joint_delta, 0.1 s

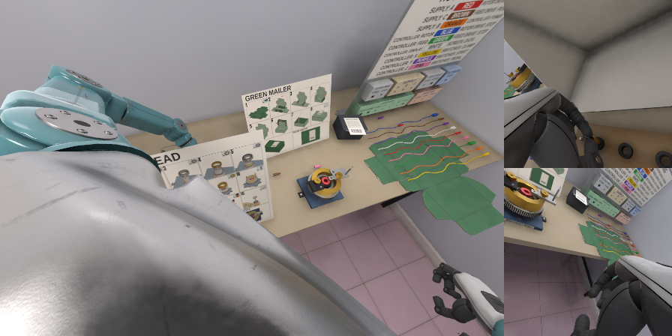R joints 8 84 -44 131 23 -41 60, 340 -329 162, 0 0 -100, 98 20 0, 16, tips 16 25 107, 17 69 107, 6 43 74. L joints 40 76 -93 78 148 -43 -126, 255 439 25, 0 0 -100, -16 99 0, 0, tips 17 -35 106, 19 -55 108, 6 -44 65. Torso joints 432. Base. Head 39 58. Camera 86 43 674, 41 33 -85, 63 -78 0

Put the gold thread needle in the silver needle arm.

R500500500500500500500499i501499500m500500500 L516527503543475509536500t500496498i501504498m500500499 B500500500
